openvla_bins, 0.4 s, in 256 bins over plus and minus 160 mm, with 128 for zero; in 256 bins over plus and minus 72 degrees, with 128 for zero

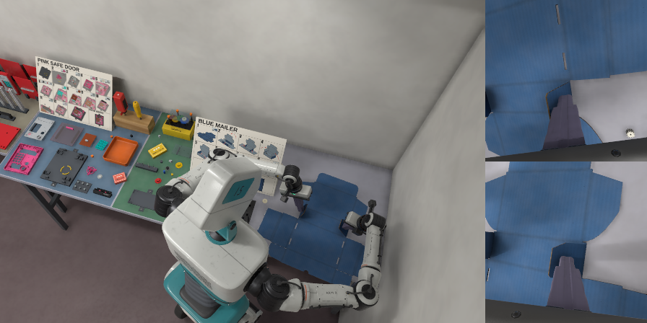R 453 284 1776, -19 21 96, 87 49 6, 0. L 262 211 1822, 26 62 74, -88 -17 44, 0. Base. Camera 1696, 2 -54 -84

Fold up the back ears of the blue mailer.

110 135 153 128 128 128 1 145 148 145 128 128 128 1 128 128 128
